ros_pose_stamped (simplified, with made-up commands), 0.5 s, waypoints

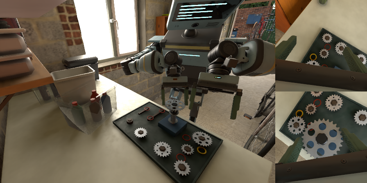R 534 59 154, 50 27 -82, 47 -88 0, 92. L 631 202 223, 67 4 -74, 5 -100 0, 110. Base. Camera 1036 188 480, -74 -49 -46, -53 85 -5
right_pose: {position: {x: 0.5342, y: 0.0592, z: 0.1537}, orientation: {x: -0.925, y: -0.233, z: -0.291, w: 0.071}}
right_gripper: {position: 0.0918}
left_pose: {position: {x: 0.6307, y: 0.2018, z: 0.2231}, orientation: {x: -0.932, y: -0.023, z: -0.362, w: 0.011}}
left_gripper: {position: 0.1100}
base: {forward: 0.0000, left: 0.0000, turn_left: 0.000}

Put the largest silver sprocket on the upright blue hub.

right_pose: {position: {x: 0.5341, y: 0.0591, z: 0.1410}, orientation: {x: -0.925, y: -0.234, z: -0.291, w: 0.072}}
right_gripper: {position: 0.0860}
left_pose: {position: {x: 0.6304, y: 0.2016, z: 0.2232}, orientation: {x: -0.932, y: -0.023, z: -0.362, w: 0.011}}
